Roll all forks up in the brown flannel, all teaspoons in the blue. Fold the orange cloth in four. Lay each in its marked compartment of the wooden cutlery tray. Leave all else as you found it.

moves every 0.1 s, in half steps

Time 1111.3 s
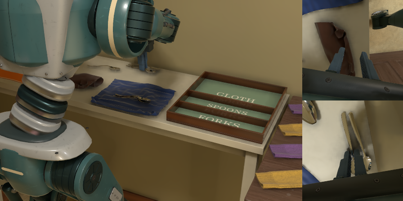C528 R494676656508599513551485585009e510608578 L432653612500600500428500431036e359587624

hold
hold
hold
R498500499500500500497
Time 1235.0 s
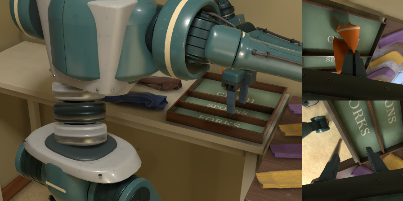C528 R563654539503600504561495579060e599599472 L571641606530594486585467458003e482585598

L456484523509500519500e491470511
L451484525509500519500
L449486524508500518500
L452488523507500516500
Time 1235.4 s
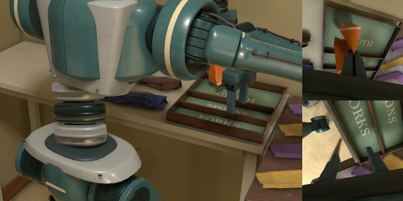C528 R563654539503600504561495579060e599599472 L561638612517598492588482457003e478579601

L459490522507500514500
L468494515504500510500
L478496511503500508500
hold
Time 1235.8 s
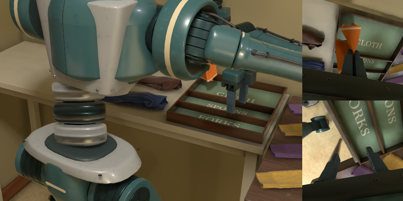C528 R563654539503600504561495579060e599599472 L554636615510599496589489456003e475577603

L497500501
hold
hold
hold
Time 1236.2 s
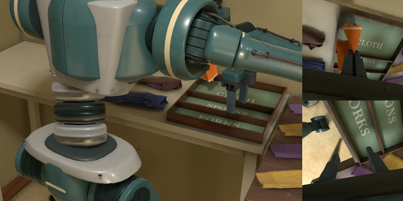C528 R563654539503600504561495579060e599599472 L554637615510599496589489456003e475577603

hold
hold
hold
hold
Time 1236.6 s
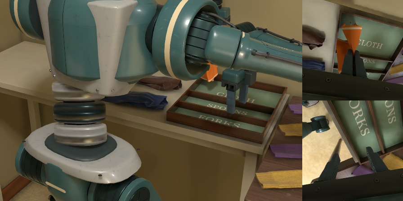C528 R563654539503600504561495579060e599599472 L554637615510599496589489456003e475577603

hold
hold
R497500501 L496500500
R491500505 L487500505 B501497498
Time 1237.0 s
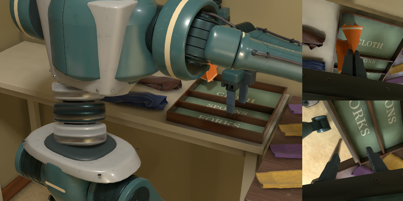C528 R562654539503600504562495579060e599599472 L554637615510599496589489456003e475577604

R483500510500498500500 L478498511500498500500 B502494495
R479500513500496500500 L473500513 B504491492
R474500515500496500500 L464500513499496502500e466486521 B505490491
R471500518500496500500 L458500517499494502500e460486523 B505488490
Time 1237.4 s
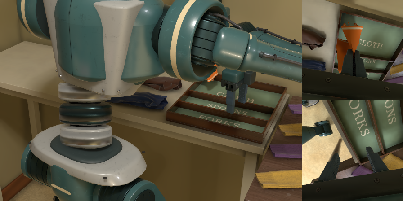C528 R562654539503600504561495579060e602601474 L554637615509599495589490456003e474575607

R468500519500496500500 L456500519 B505487489
R468500519500496500500 L456500517500496500500 B505487489
R471500518500496500500 L459500516500496500500 B504488490
R473500517500496500500 L463500515500496500500 B504490491
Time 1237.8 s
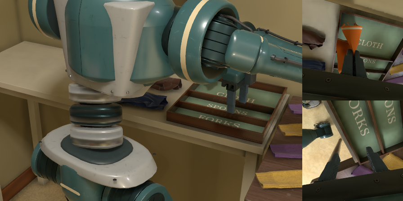C528 R563654539504600504561495579060e606604477 L554637615510599496589489456003e474574611

R478500512 L469500511 B503492493
R485500509500498500500 L479500509499498502500 B502494495
R491500505 L489500506 B501497497
hold
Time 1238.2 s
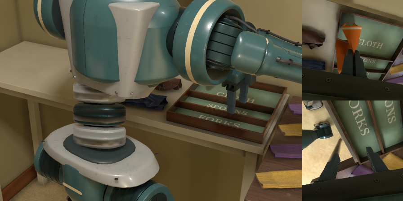C528 R563654538504600504561495579060e608605478 L554637615509599495589490456003e474574612

hold
hold
hold
hold
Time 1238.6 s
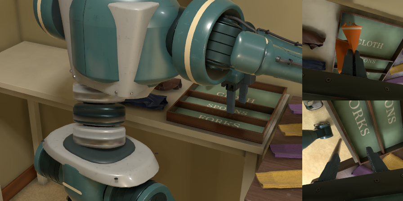C528 R562654539504600504561495579060e608605478 L554637615509599495589490456003e474574612

hold
L492500503
L484502508501500503500
L472502515502500505500
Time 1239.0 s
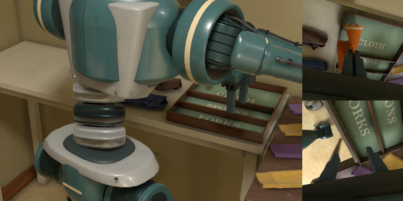C528 R562654539504600504561495579060e608605478 L552637616508600496589491456003e473574612

L462504519502500505500
L455504520504500506500
L454506522503500508500
L459506522503500508500
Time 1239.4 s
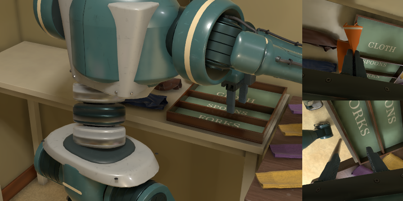C528 R562654539504600504561495579060e608605478 L542638621503600498590496456003e467574615

L465508518503500508500
L473510513503500508500
L481514509503500508500
L486522507505500509500e505496498
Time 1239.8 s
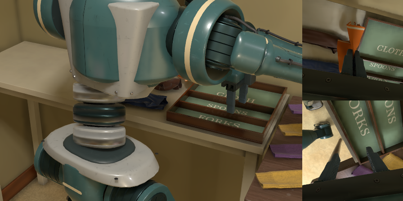C528 R563654539504600504561495579060e608605478 L536641624497600501590503456003e464574616

L487528505505500509500
L490530504505500509500
L491530505503500508500
L494524504502500505500
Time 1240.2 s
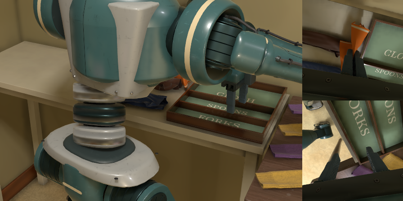C528 R563654539504600504561495579060e608605478 L534647625491600504589509456003e466575615

L495516502503500503500
hold
L500502500
hold
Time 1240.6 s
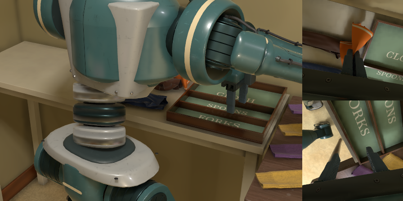C528 R562654539504600504561495579060e608605478 L534649625490599505589511456003e466576615

hold
hold
hold
hold
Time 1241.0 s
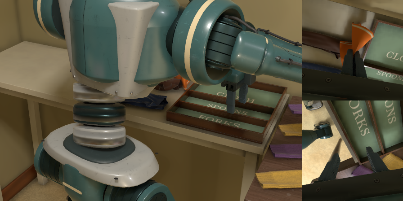C528 R562654539504600504561495579060e608605478 L534649625490599505589511456003e466576615

hold
hold
hold
hold
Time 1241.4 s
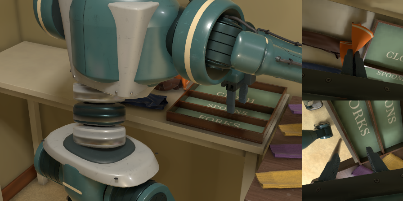C528 R562654539504600504561495579060e608605478 L534649625490599505589511456003e466576615

hold
hold
hold
L505500498
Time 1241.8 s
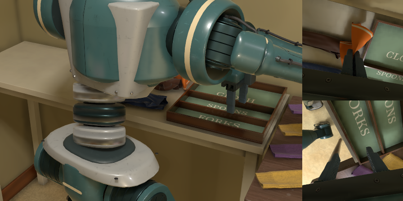C528 R562654539504600504561495579060e608605478 L534649625490599505589511456003e466576615

L511502494
L519502491501500503500
L525504486
L530504484503500503500
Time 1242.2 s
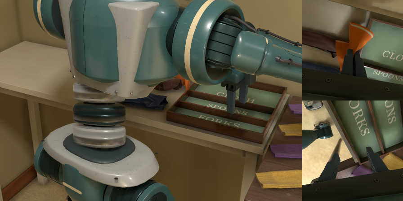C528 R563654539504600504561495579060e608605478 L539649622489599505589512456003e471577614

L530506484
L529508486501500503500
L529510486
L530514484
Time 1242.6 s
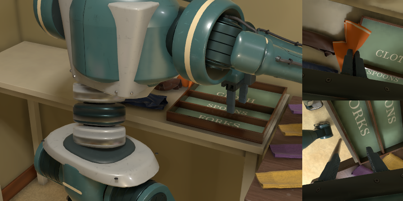C528 R562654539504600504561495579060e608605478 L545651619487599506589514457003e479579610

L533518483499500497500
L533522483498500495500
L529522486
L522518489499500497500e522508488
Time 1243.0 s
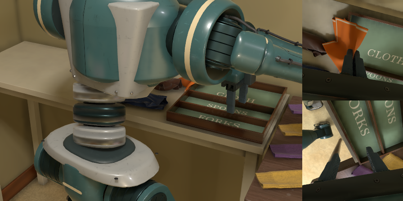C528 R562654539504600504561495579060e608605478 L552656616489599505589512456003e484583607

L516512492
L508506497
hold
hold
hold
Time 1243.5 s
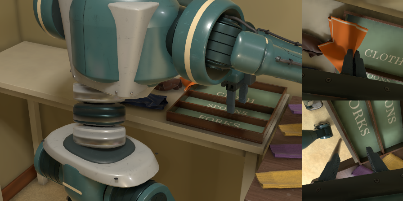C528 R562654539504600504561495579060e608605478 L553657615490599505589511456003e486583606

hold
L505504498
L511508494501500498500
L520512489503502499500
L525516486503500499500
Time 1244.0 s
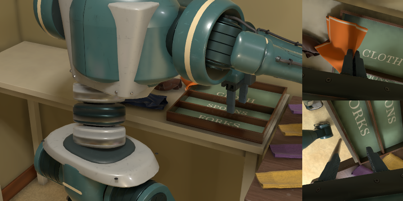C528 R562654539504600504561495579060e608605478 L556659614491599505589511456003e489585604

L530520484503500499500
L532520485503500497500
L529518486503500497500
L527516487
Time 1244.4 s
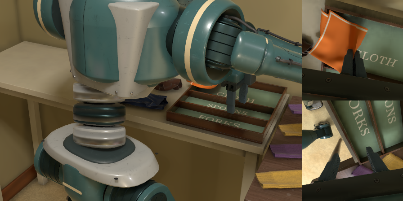C528 R563654539504600504561495579060e608605478 L562663611492599507589510457003e495588599

L527516487503500499500
L525516486503500497500
L525512486502500494500
L524512488500500494500
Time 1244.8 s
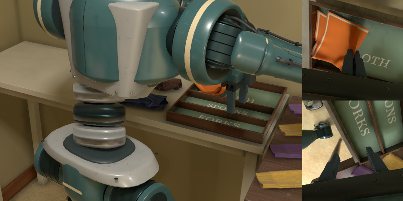C528 R563654539504600504561495579060e608605478 L568666608494599509590509457003e499591594

L522514488500502496500
L522512488500500496500
L520510489500500496500
L516512492
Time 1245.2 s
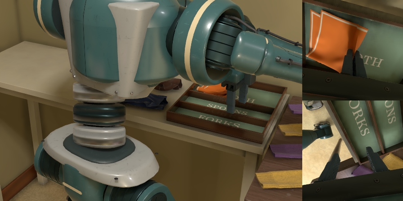C528 R562654539504600504561495579060e608605478 L573669605498600508590506456003e502594590

L514512493501500498500
L512512492499500497500
L511512494499500497500
L510510496
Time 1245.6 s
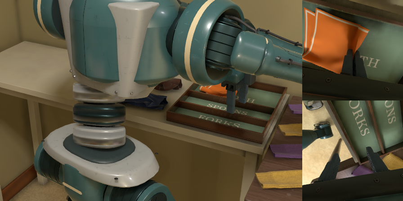C528 R562654539504600504561495579060e608605478 L576672604499600508590504456003e505596587

L508508497501500498500
L505506498
hold
hold
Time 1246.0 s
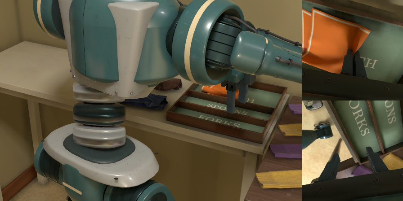C528 R562654539504600504561495579060e608605478 L577673603500600508590504456003e506597585

hold
L500502500498500499510
L503500499
L503500497499500497500
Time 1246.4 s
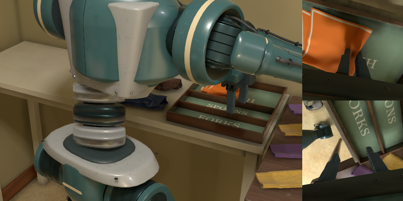C528 R562654539504600504561495579060e608605478 L577673603500600507590503456013e506598585

L506498496498502495507
L507498499498502495500
L508500497498500495500
L509500495496500494500
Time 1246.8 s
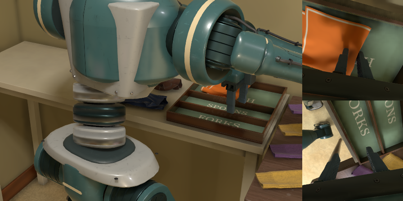C528 R562654539504600504561495579060e608605478 L579673602504600506590499456020e505597586

L509500495496500494503
L510502496497500492500
L511502494497500492500
L511500494498500495500
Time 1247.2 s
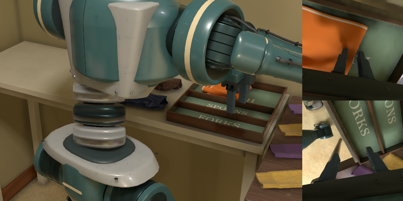C528 R562654539504600504561495579060e608605478 L581673601510599503589493456023e504598587

L511500494498500495503e503496499
L510500496496502494500e497496501
L508500497496502494500e498498504
L506500496498500495500
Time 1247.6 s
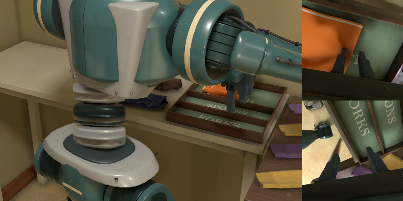C528 R562654539504600504561495579060e608605478 L583673600514599501589488455026e504598587

L505496498500500496500
L505492498499500497500
L503490497497500497503
L502490496
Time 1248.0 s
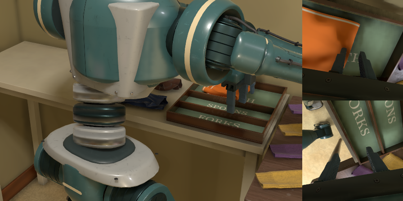C528 R563654539504600504561495579060e608605478 L584672599516599500588485455028e503597588

L500488500
L496486500
L491482501
L485478505501500503500
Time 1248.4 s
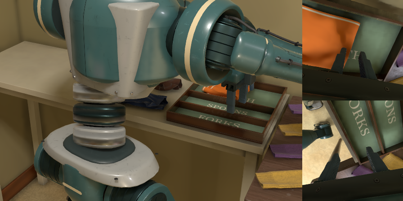C528 R562654539504600504561495579060e608605478 L583668599516599499588485455029e502595591

L482476506502500505500
L478476506502500505500
L478478506503500503500
L484482507503500503500
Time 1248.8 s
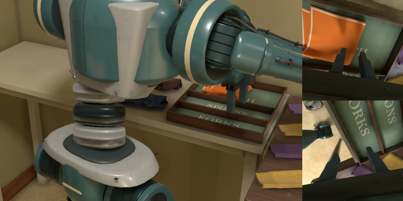C528 R562654539504600504561495579060e608605478 L578663601514599502589489455029e498590596

L490488504
L495494502
hold
hold
L495502502499500502500
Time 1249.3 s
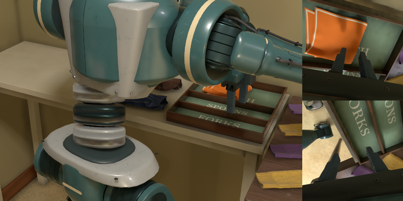C528 R562654539504600504561495579060e608605478 L577661601513599502589490455029e497589597

L487504505
L478506511498498504500
L471508514498498506497
L465510518498500506500
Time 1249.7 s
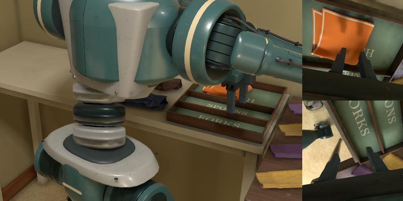C528 R562654539504600504561495579060e608605478 L574662603510599501589491456029e494589599

L464512520498500506500
L464514520497500507500
L465514516497500507500
L472512515498500506500e487498510
